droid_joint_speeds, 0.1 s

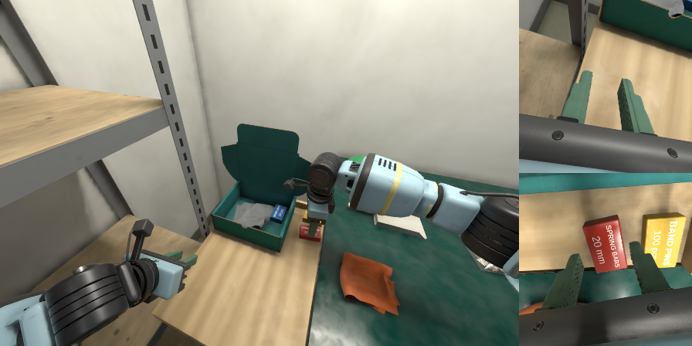R joints 106 38 -82 88 79 -89 -20, 568 -222 51, -1 0 -100, 94 -35 0, 52. L joints 67 43 -51 136 28 -81 45, 480 129 101, 65 -30 -70, -42 -91 0, 30. Torso joints 358. Base. Head -8 36. Camera 218 -12 525, 80 -11 -59, -14 -99 0

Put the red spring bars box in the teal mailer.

[-0.09, -0.02, -0.02, -0.04, -0.07, 0.09, -0.01, 0.52, 0.00, 0.00, 0.00, 0.00, 0.00, 0.00, 0.00, 0.73, 0.000, 0.000, 0.000, 0.00, 0.00, 0.00]
